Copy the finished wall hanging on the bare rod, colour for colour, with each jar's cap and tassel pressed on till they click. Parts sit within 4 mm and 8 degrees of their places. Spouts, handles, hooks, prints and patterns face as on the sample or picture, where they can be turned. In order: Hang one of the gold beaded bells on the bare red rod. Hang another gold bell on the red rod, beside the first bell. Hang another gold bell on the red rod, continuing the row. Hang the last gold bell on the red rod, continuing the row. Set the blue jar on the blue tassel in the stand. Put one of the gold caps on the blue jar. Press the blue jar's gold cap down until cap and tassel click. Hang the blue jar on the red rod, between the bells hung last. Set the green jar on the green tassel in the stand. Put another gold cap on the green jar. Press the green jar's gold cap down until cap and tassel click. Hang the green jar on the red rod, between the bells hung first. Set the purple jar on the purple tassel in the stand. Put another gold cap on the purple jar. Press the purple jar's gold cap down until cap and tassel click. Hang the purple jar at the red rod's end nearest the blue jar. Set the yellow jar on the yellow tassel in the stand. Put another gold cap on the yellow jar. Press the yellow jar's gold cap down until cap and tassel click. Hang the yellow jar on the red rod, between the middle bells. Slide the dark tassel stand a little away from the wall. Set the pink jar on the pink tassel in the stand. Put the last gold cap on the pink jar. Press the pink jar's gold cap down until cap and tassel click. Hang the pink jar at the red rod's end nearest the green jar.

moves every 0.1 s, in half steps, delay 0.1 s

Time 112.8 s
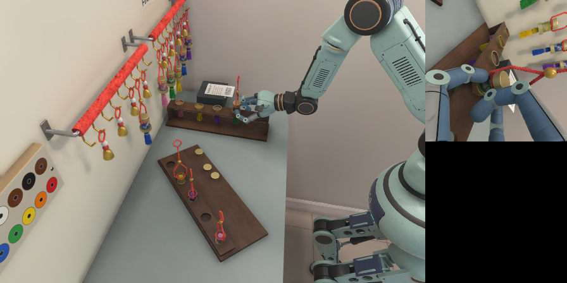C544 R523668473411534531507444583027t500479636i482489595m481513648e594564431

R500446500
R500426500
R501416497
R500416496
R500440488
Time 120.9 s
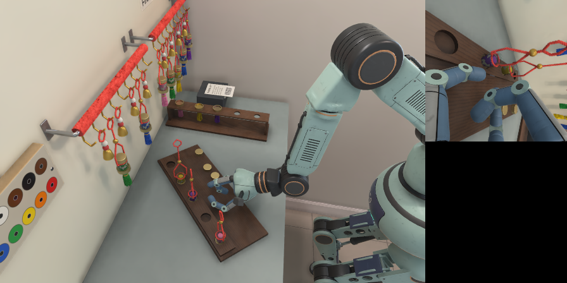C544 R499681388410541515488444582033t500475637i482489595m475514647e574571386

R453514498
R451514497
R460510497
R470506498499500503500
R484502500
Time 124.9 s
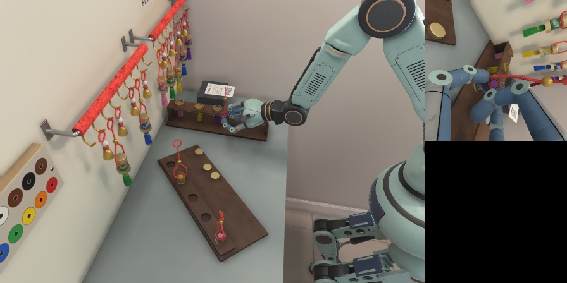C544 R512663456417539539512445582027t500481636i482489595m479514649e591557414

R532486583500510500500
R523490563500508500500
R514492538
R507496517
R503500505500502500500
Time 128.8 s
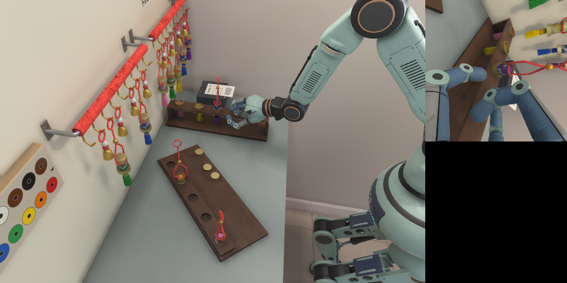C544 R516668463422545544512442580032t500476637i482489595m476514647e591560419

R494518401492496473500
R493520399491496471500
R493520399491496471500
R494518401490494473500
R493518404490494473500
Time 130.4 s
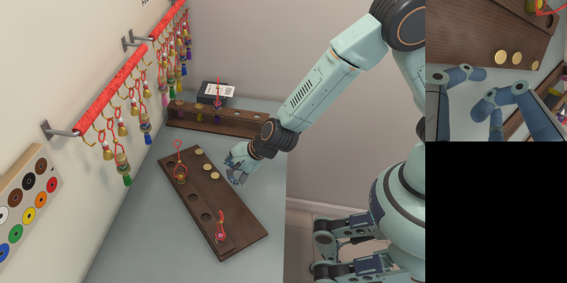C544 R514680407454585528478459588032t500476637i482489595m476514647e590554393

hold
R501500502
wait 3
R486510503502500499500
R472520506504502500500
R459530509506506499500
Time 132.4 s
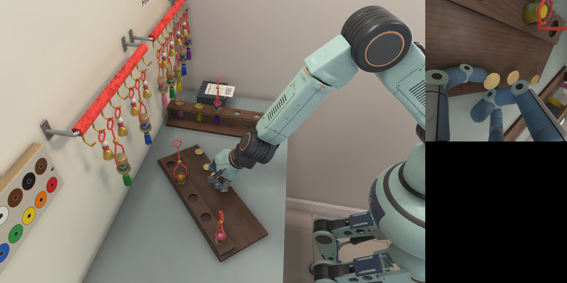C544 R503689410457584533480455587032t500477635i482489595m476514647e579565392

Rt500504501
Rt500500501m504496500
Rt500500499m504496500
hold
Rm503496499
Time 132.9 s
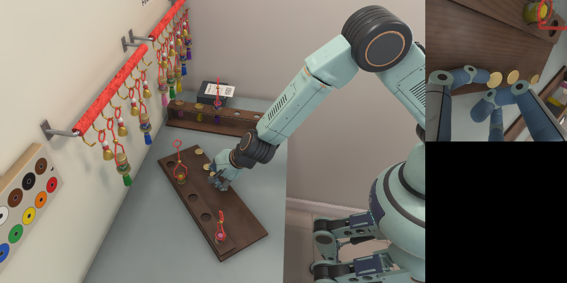C544 R503689410457584534480455587026t500482636i482489595m479513648e579565392

Rt500501499
Rt500502498
hold
Rt500503498
hold
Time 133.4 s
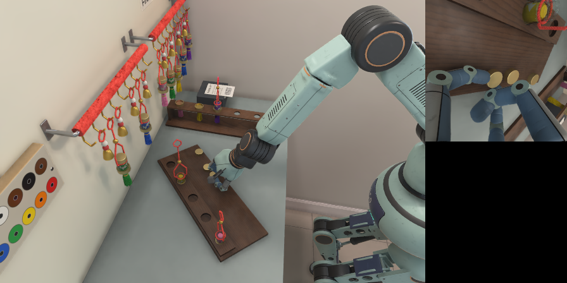C544 R503689410457584534480455587025t500482634i482489595m480513649e579565392

Rt500503499
Rt500503499
R498494501
R498482501t500502500
R501466506
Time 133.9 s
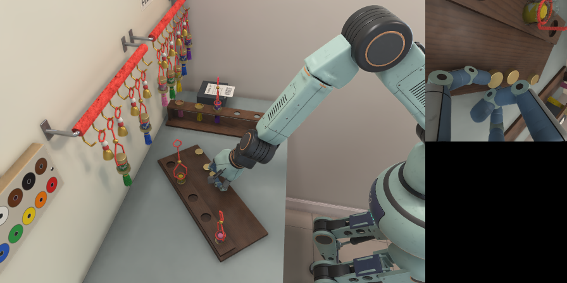C544 R503689410457584534480455587025t500483634i482489595m480513649e579565392

R504450516501500502500t500501500
R510448535501500506500
R516456559502500508500t500501500
R521466580503500510500
R522470591504500511500
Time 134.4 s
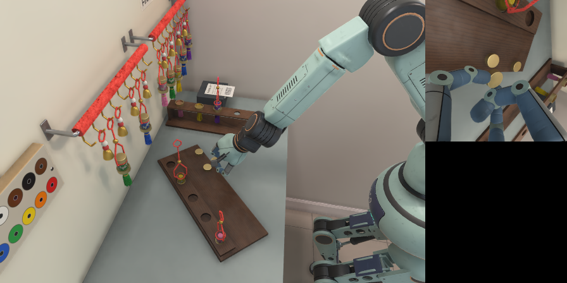C544 R505677418454582534481453586025t500483635i482489595m480513649e587557395

R523470592505498513500
R526470593505498513500
R527470595504500511500
R525472596504500511500
R524472594505498513500
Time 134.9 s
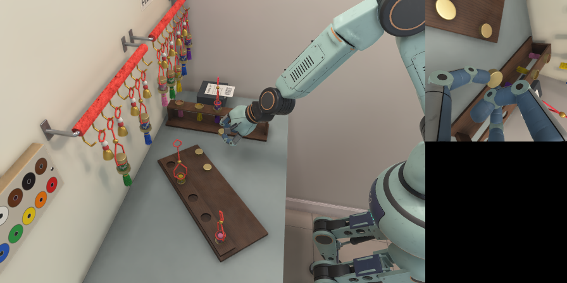C544 R511669443444575536486449585025t500482636i482489595m480512649e595552405

R523472592505498513500
R524472590504498511500
R523472588504500511500
R519476572503500510500
R513484550502500508500
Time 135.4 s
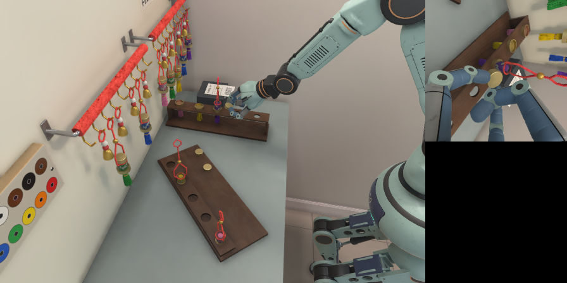C544 R517661468436567538492445583025t500482636i482489595m480512649e601550414

R505492527
R502496512
hold
hold
hold
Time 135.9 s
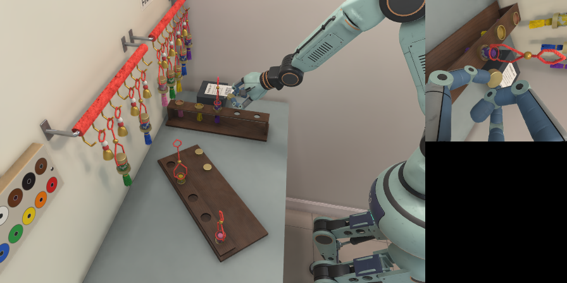C544 R519658476433564538494444583025t500482636i482489595m480512649e603550417

hold
R499500498
hold
R499500498
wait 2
R487502500
R471504502499500503500
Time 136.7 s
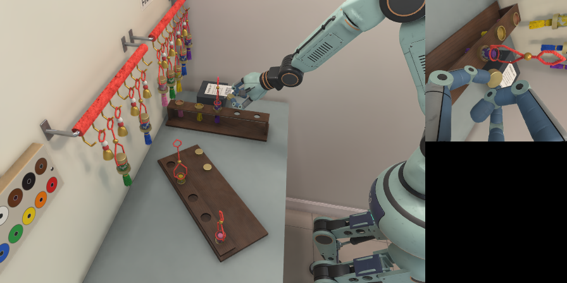C544 R519658475433564538494444583025t500482636i482489595m480512649e602550416

R459508504499502503500
R455510504499502503500
R463510504
R476510502501502502500
R488512502
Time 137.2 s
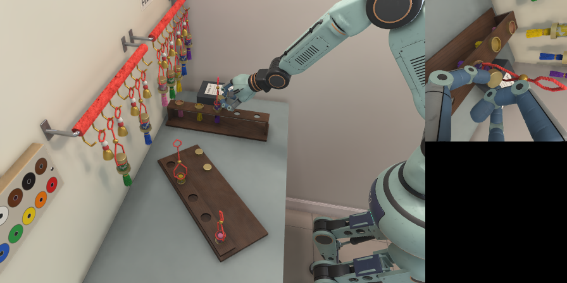C544 R509660476433563539495444583025t500482636i482489595m480512649e597555418

R494510501
hold
hold
hold
Rt500493501m496502499
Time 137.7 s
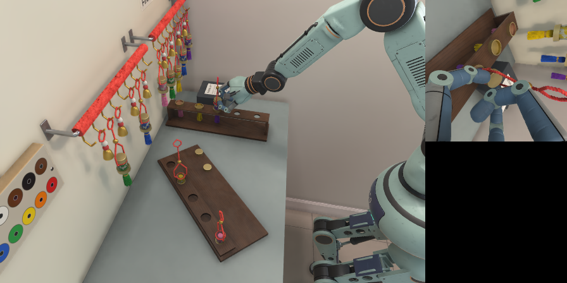C544 R507662476433563540496444583025t500482636i482489595m480512649e595556419

Rt500495500
Rt500495500m496501499
Rt500494501m497501499
Rt500496501m499500499
hold
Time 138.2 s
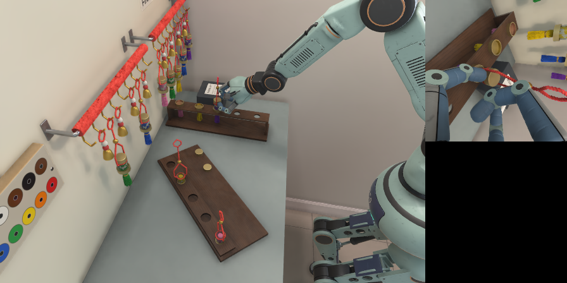C544 R507662476433563539496444583032t500476636i482489595m476514647e595556419

hold
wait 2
R512498498498498501500t500499502
R525496496
R521496500496498502500
R508496502493496504500t500500501
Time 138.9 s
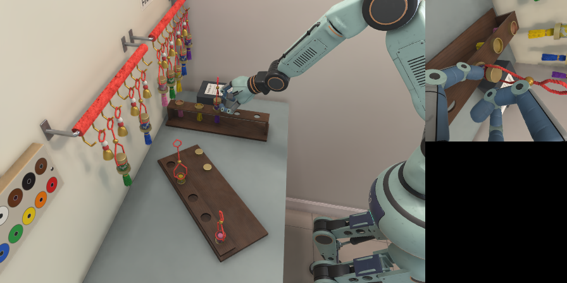C544 R510662476432563538496444583035t500472639i482489595m476514647e596555419

R501498506489492508500t500500501
R501498511483488511500
R500500513476486515500
R499500514473482517500
R499500514471480518500
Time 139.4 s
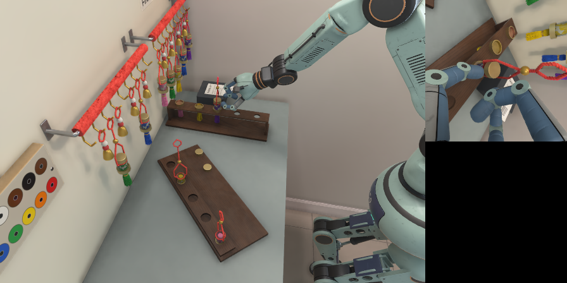C544 R511661478424560524493456589035t500472640i482489595m476514647e598556424

R501500515470480516500
R501500515470480516500
R499500514469480519500
R499500514471482518500
R499500514473482517500
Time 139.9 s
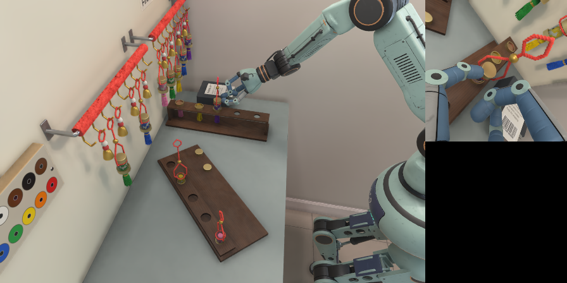C544 R510661481413549494482480596035t500472640i482489595m476514647e598565437

R500500512479486516500
R499500510485490510500
R485500506492494507500
R474502507496498505500
R472506506
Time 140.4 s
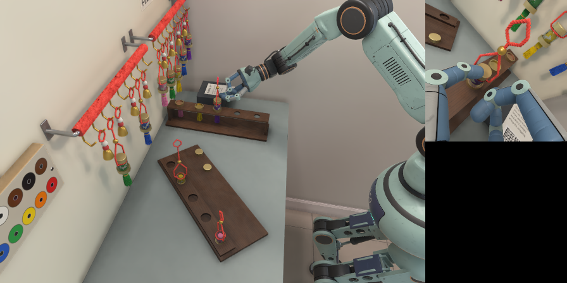C544 R509660483410537476472495596035t500472640i482489595m476514647e597574447

R477510503
R487512500500500500500
R492516498
R494518497
R494524497t500500497
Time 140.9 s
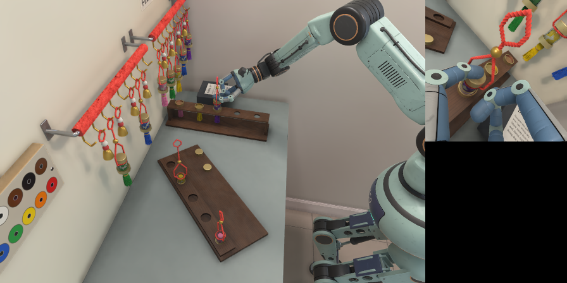C544 R503662484410535475472495596035t500473639i482489595m476514647e594579448

R495528498t500497498
R496530500t500496498
Rt500497497
R498530501t500499497
R500528500t500501499
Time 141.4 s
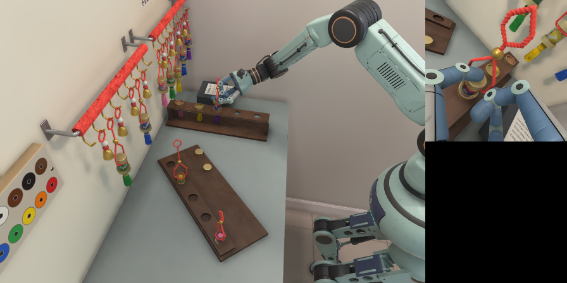C544 R502664483410534475472497596034t500473633i482489595m476514647e593581449

Rt500504501
Rt500505504
Rt500506506
Rt500505506
R497532504t500503506
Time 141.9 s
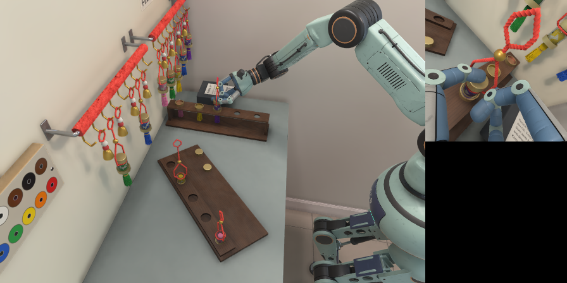C544 R502664482410535474472497596032t500476634i482489595m476514647e593580448

R496536505t500499505
Rt500495503
Rt500491501
R493536504t500489499
Rt500489498
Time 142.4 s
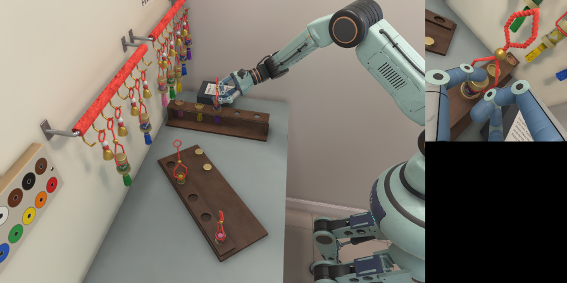C544 R503664483410534474472497596032t500476636i482489595m476514647e593581449

Rt500491498
Rt500494500
Rt500498503
Rt500499505
R504534500t500499504
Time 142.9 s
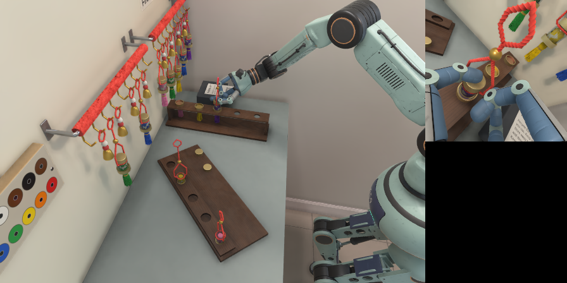C544 R501664483410535475472498596035t500472630i482489595m476514647e593581449

R504538500
R504540500t500497503
hold
hold
R504528503
R503514501
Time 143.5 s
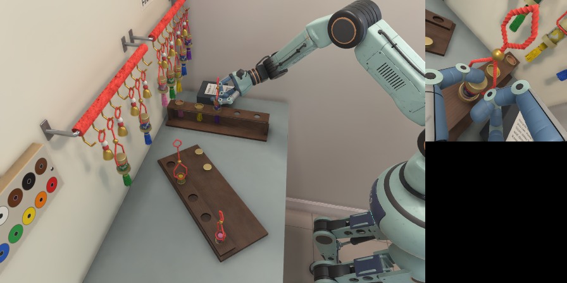C544 R502664483410534475472498596033t500474631i482489595m476514647e593581449

R503498501
R504484500
R511480499t500498502
R522486499
R540494499503500501500
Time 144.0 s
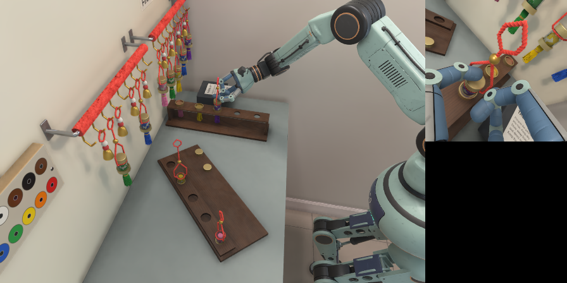C544 R504661483410536475472496596036t500471635i482489595m476514647e594577447

R549498498504500500500
R535498497507502501500
R516502496507504501500
R508504493513504502500
R510506493520506503500
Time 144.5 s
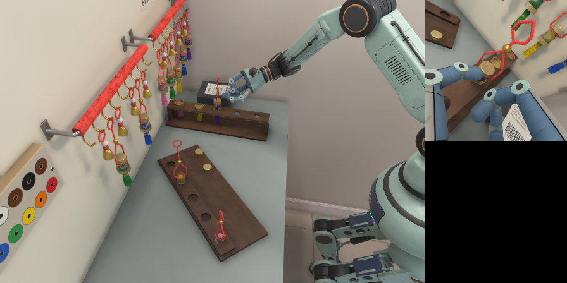C544 R512661482409536479474490596036t500471635i482489595m476514647e598572446

R512508489528510501500
R511508487530512502500
R513510486533514502500
R513512486534514504500
R513510486534512504500
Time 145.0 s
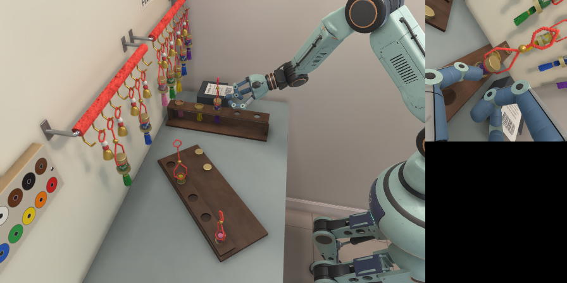C544 R516663479407537499485463592036t500471635i482489595m476514647e598567440

R512508489530512502500
R510506493523510501500
R506504494514506501500
R504502498507502501500
hold
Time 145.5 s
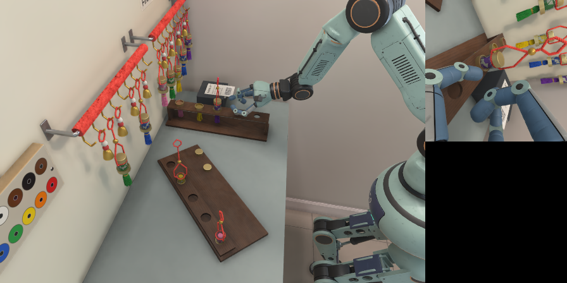C544 R518664477407534515493444583036t500471635i482489595m476514647e597565436

hold
hold
R483506498
R466512496
R454516495497500499500
R451516497
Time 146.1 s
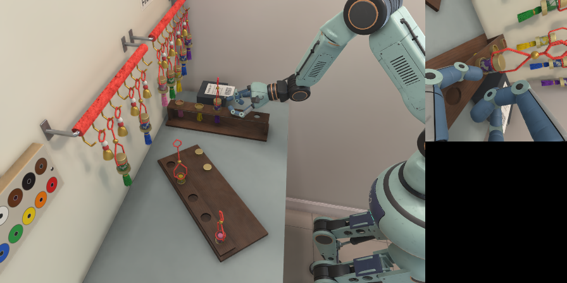C544 R515666477407534515492443582036t500471635i482489595m476514647e595566436

R458512498
R471506497500502500500
R485502497
R495500498
hold
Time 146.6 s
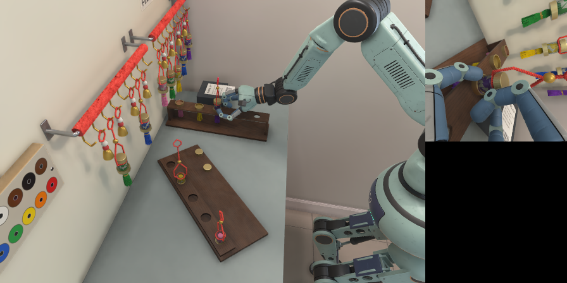C544 R505668476407534515493444583036t500471635i482489595m476514647e590570435

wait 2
Rt500507499m504498501
Rt500507501
Rt500507501m504498501
Rt500504501m506497499
Rt500503501m506497499
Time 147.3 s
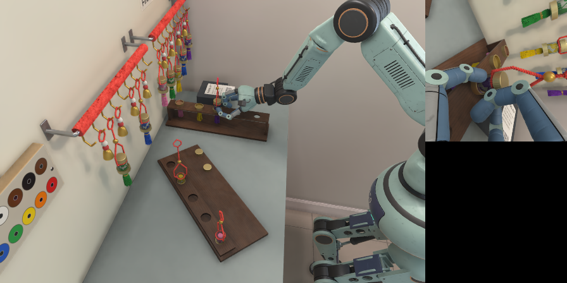C544 R505668476407534515493444583029t500478636i482489595m479512648e590570435

Rt500505499m507495498
Rt500507498m507494497
Rt500507497m507493497
Rm505491497
Rt500504498m505489497
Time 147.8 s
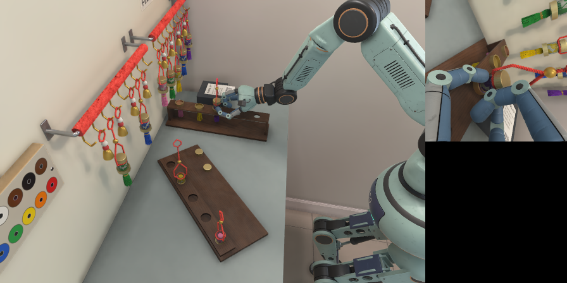C544 R505668476407534515493444583026t500480637i482489595m481514648e590570435

Rt500503498
hold
R500498500
R500486500
R500470500
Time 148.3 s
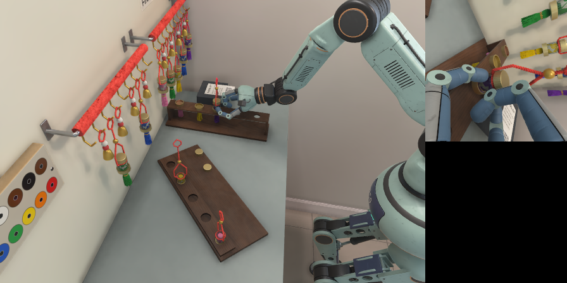C544 R505668476407534515493444583027t500479637i482489595m480512648e590570435

R500446500
R500426500
R498416496
R492418489
R475432470
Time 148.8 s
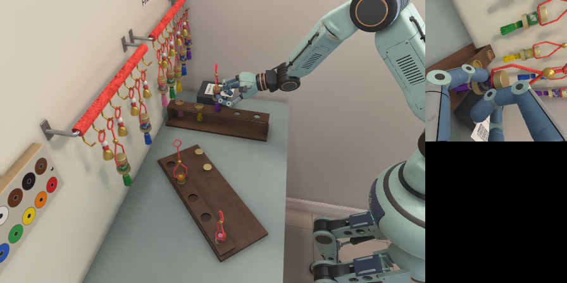C544 R505652476407534515493444583027t500479637i482489595m480512648e597560429

R460448451498500501500
R446458434
R437464423498500501500
R433466418496498502500
R434466420
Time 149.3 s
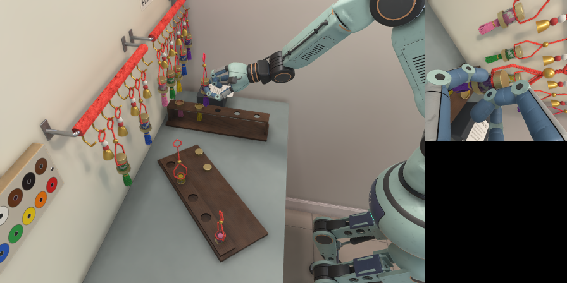C544 R493638462407534515493445583027t500479637i482489595m480512648e599553417

R435466419496500500500
R435466419
R437468423498500501500
R442470427498500501500
R457478446
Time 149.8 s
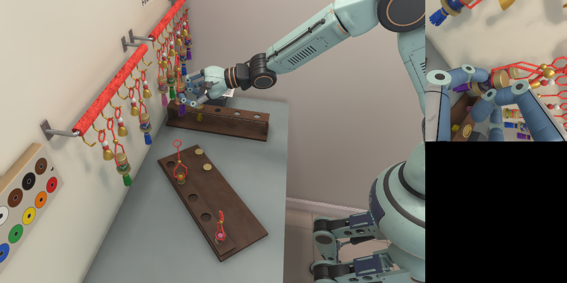C544 R475629440407534514494447585027t500479637i482489595m480512648e596552407

R472486465498498501500
R487494484
R497498495
hold
hold
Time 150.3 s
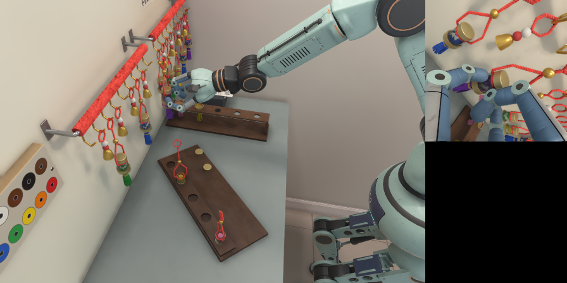C544 R468625431407534513493448585027t500479637i482489595m480512648e594552404

R487500505
R471500509501502502500
R461504512
R458508511503500501500
R466514509
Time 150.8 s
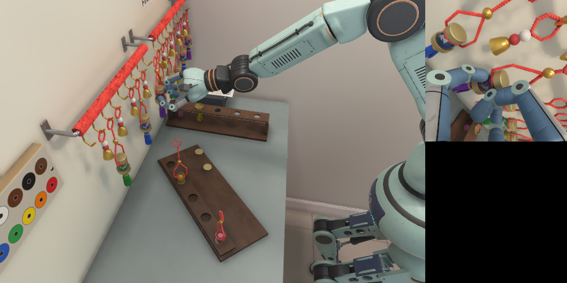C544 R462626433407533514494448585027t500479637i482489595m480512648e591555405

R478518505
R489520501
R496520500
R500512500
hold
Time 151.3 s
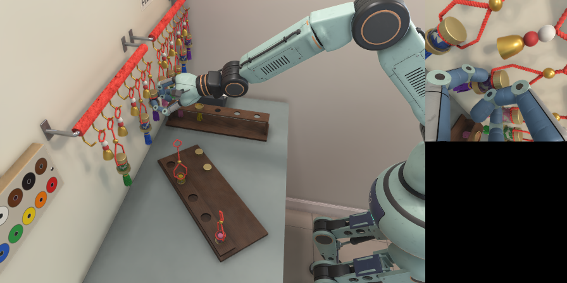C544 R457631434407533514494447585027t500479637i482489595m480512648e585561407

hold
hold
Rt500494501m496502499
Rt500495500
Rt500495499
Rt500498499m497502499
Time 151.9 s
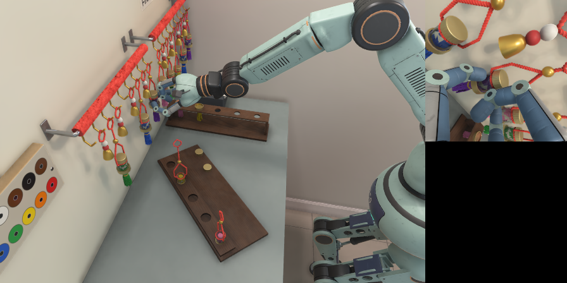C544 R457631434406533514494447585031t500475638i482489595m478512648e585561407

Rt500501500
hold
hold
Rt500501500
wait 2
R516500500
R535498501
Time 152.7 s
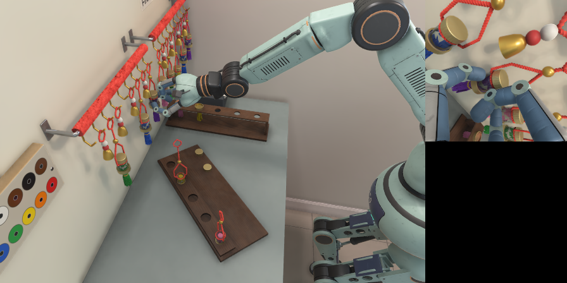C544 R458631434407533514494447585033t500475637i482489595m476514647e585561407

R556496502500502500500
R567500498
R559508491499504498500
R542520482501506497500
R539540463501512497500
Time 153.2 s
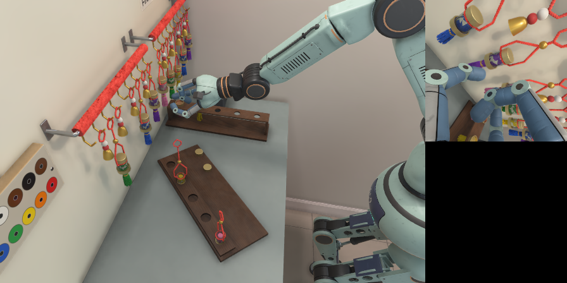C544 R472632433407533516496447585033t500475637i482489595m476514647e593554405

R544560447500518496500
R543572438500520496500
R538578436502522495500
R533582434502524495500
R527582433502526495500
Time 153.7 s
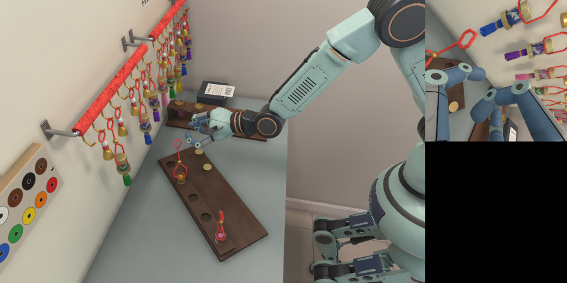C544 R484649418413536532509446584033t500475637i482489595m476514647e590555397

R524586435502526495500
R517588436502526495500
R508588443500526496500
R501586452500526496500
R493566470501520497500
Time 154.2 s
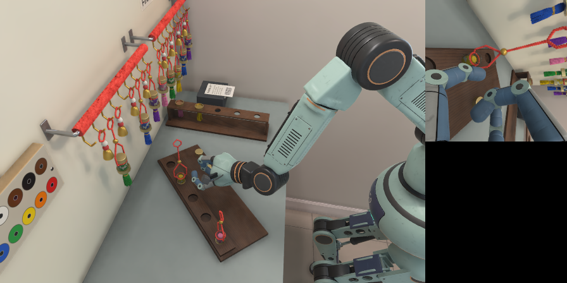C544 R489673402425539552526444579033t500475637i482489595m475514647e576569383

R488542486501512497500
R491520496499506498500
hold
hold
R498498501
R496500502
